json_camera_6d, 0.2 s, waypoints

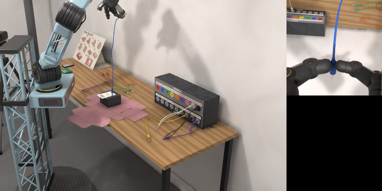R -148 -500 2199, 42 63 65, -60 -34 72, 6, tips 0 -17 158, 30 105 172, 0 12 160, -30 95 176. Base. Camera 1112, 0 -91 -42
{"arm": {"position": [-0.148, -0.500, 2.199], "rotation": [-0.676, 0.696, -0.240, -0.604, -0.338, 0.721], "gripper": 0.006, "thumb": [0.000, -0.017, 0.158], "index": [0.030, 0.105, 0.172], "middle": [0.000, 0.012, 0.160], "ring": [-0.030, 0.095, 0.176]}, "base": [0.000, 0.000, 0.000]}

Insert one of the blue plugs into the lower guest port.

{"arm": {"position": [-0.119, -0.442, 2.130], "rotation": [-0.685, 0.690, -0.232, -0.590, -0.339, 0.733], "gripper": 0.000, "thumb": [0.000, -0.006, 0.152], "index": [0.030, 0.109, 0.170], "middle": [0.000, -0.005, 0.149], "ring": [-0.030, 0.095, 0.176]}, "base": [0.000, 0.000, 0.001]}
